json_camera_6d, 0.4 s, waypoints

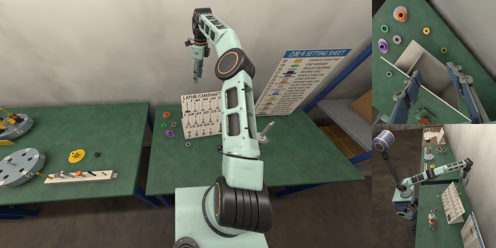R 72 -289 761, 0 63 78, 42 -71 57, 56. Base. Camera 747, 0 -63 -78
{"arm": {"position": [0.072, -0.289, 0.761], "rotation": [-0.907, -0.325, 0.266, 0.420, -0.709, 0.566], "gripper": 0.056}, "base": [0.000, 0.000, 0.000]}

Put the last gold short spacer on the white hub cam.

{"arm": {"position": [-0.021, -0.243, 0.793], "rotation": [-0.924, -0.286, 0.253, 0.381, -0.722, 0.578], "gripper": 0.039}, "base": [0.000, 0.000, 0.000]}
